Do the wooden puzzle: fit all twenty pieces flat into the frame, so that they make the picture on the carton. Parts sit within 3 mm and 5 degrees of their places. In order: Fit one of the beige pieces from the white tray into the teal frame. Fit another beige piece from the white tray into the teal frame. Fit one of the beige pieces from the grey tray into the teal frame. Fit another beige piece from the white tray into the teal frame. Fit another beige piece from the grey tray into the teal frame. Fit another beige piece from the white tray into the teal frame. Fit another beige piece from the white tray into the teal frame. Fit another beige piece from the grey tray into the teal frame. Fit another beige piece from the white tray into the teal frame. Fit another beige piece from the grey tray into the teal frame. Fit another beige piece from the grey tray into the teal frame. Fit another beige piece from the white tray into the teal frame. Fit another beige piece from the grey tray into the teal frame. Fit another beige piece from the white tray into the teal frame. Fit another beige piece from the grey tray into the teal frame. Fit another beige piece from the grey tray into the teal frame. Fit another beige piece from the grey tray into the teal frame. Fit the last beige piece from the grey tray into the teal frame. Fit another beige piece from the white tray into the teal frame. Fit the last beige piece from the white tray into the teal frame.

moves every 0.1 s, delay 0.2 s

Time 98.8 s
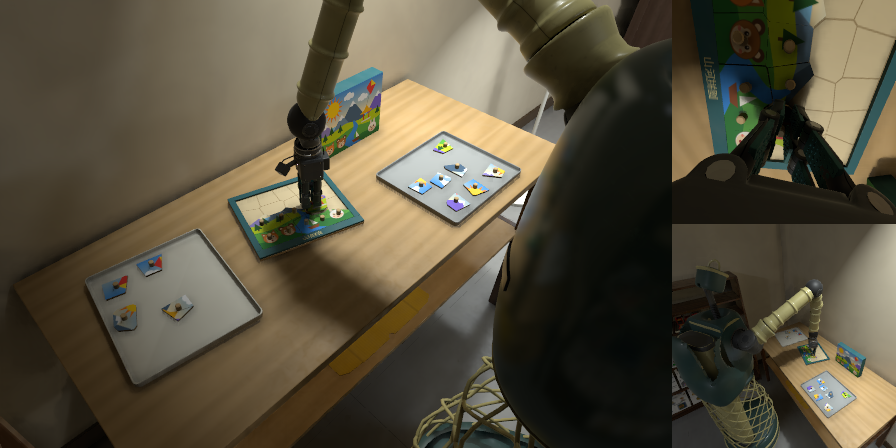C544 R482704483500600500471500596011e525535486

R500502499
hold
hold
R500500500500500500514
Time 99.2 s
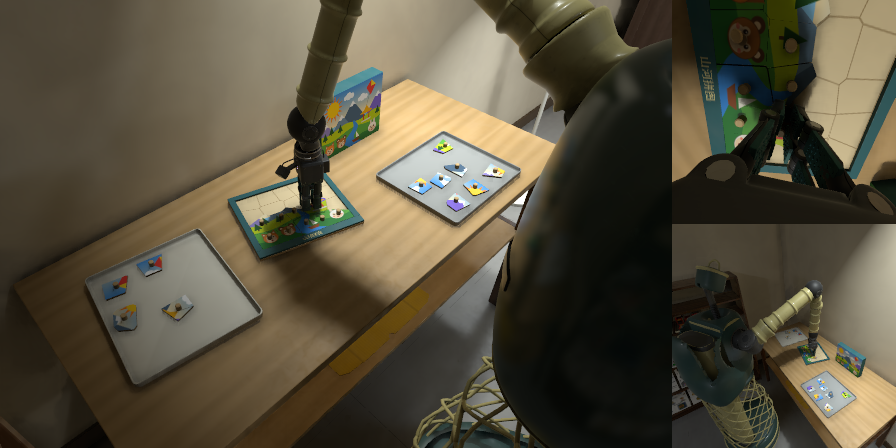C544 R482706483500600500470500596011e524535485

R500500500500500500511
hold
hold
R501498500
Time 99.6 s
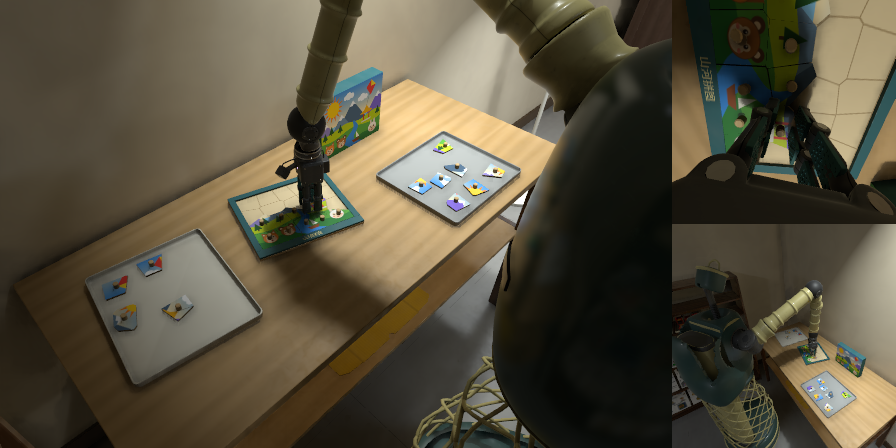C544 R482706483500600500470500596022e524535485

R503490501
R507481504
R517482511500497500500
R529488519500494500500
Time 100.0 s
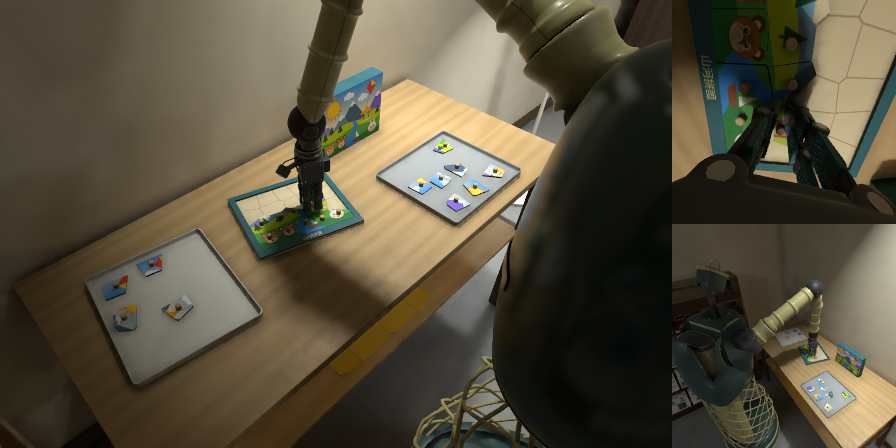C544 R483703484500600500470500596022e527532486

R540492527500491500500
R547492532500490500500
R550492534500489500500e555495528
R551493534500488500500e559498528
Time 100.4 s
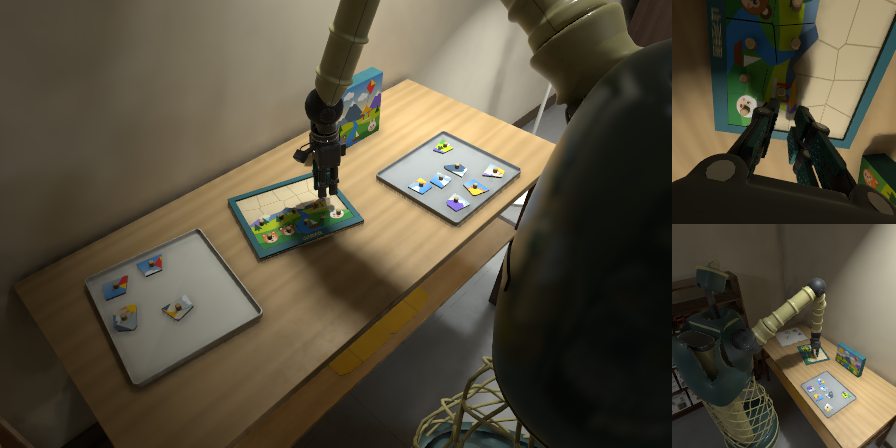C544 R497698493500600500461500592022e543528495

R551495533500489499500e558499524
R551496534501489499500e558501521
R550498534501489499500e557502518
R550499534500489499500e558504515
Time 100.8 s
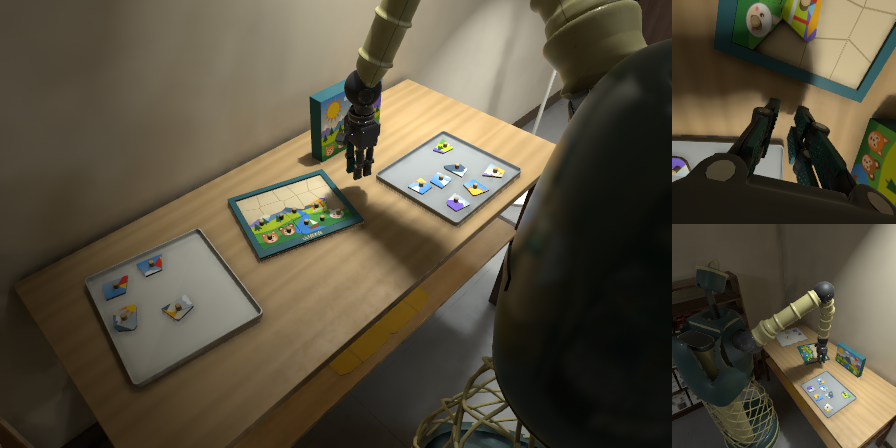C544 R517695507499600500447500585022e564527504

R551500535500488499500e556505511
R550501534501488499500e543502505
R547502532501489500500e524496500
R544502530501489499500e512495498
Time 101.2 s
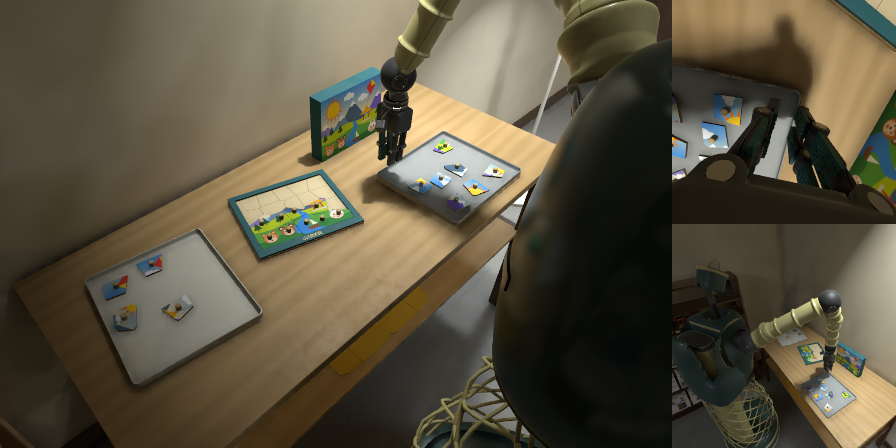C544 R541695523499600499432500573022e595529512

R540502528501489499500e508496498
R537502525501489499500e508499499
R534502523501488499500e509501501
R529503520501488500500e510503502
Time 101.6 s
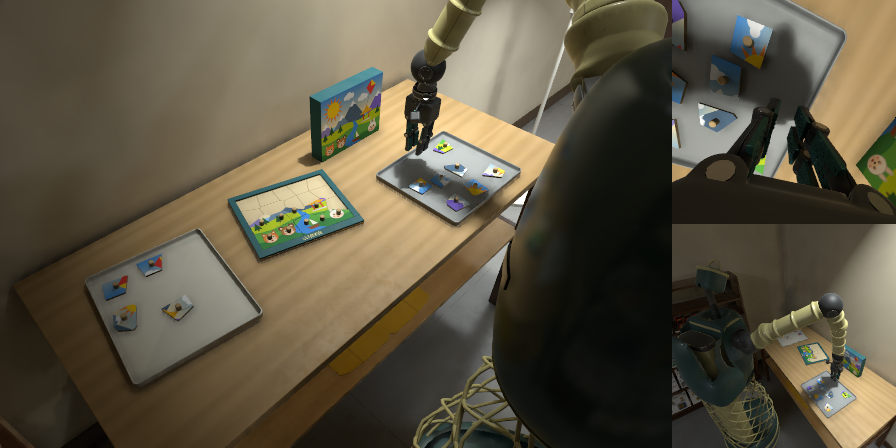C544 R560697536499600499420500560022e601528512

R526504517500489500500e510505502
R523505515500490499500e510507503
R519504513501491499500e506504502
R515503511501492500500e503504502
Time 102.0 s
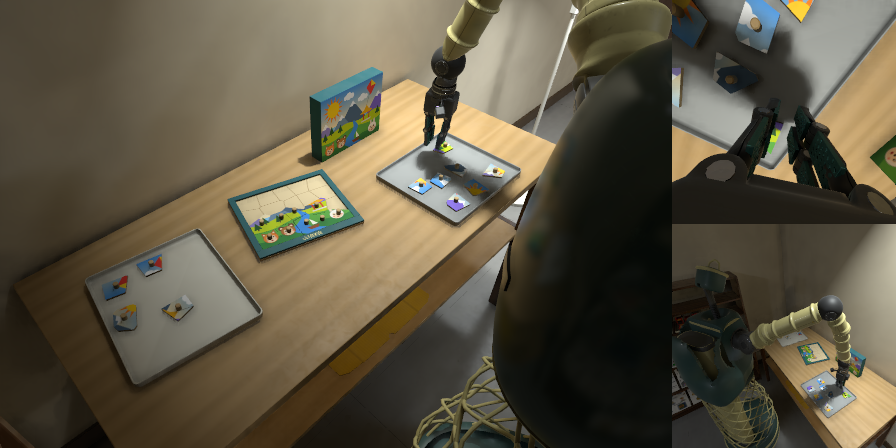C544 R572699545500600499411500546022e607531513

R511502506500495500500e501502501
R508501504500496500500e500502501
R505500502
R502499499
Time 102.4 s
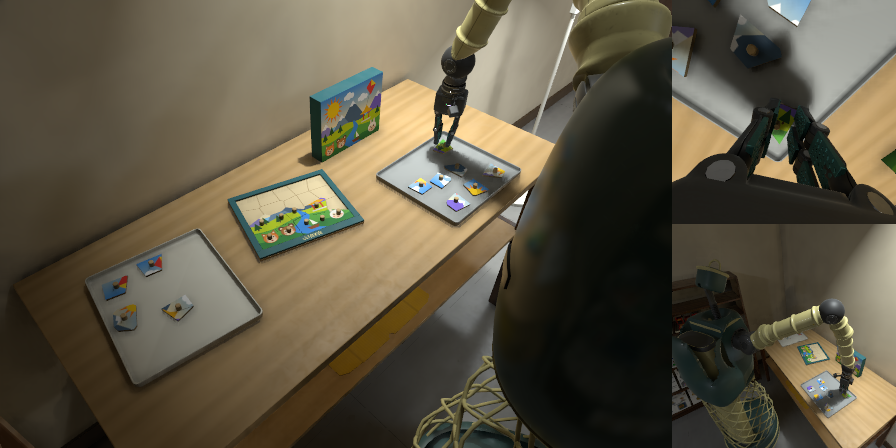C544 R579701550500600499407500536022e608531513

hold
R500498497
hold
hold
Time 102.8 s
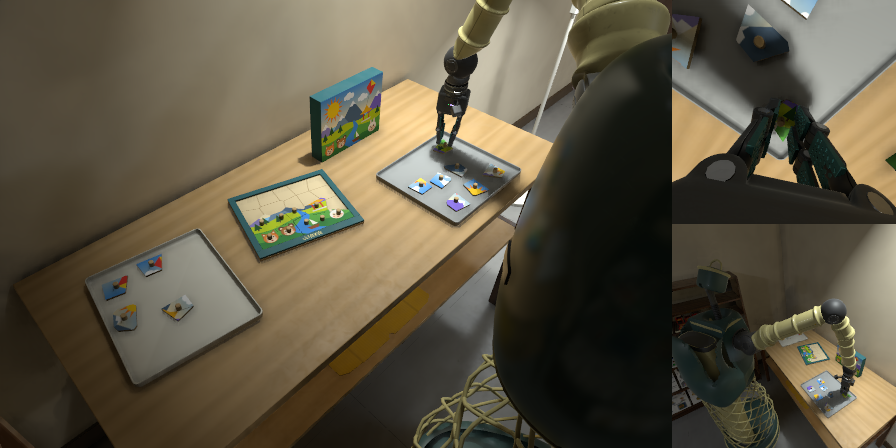C544 R580701551500600499406500535022e607530512

hold
hold
R499500498
R499500497
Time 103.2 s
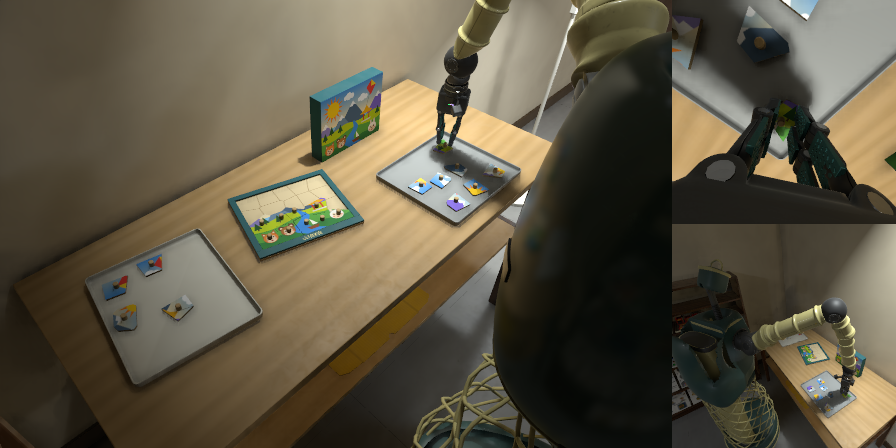C544 R580701550500600500406500535022e606529512

hold
hold
hold
R500507501e500514508
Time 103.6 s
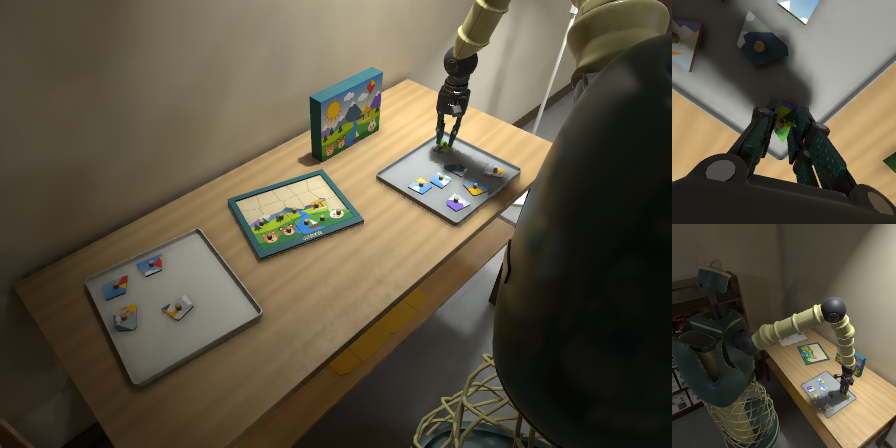C544 R580700550500600500406500535022e606529512

R500513501e495516509
R500514501
R500512502
R501508502
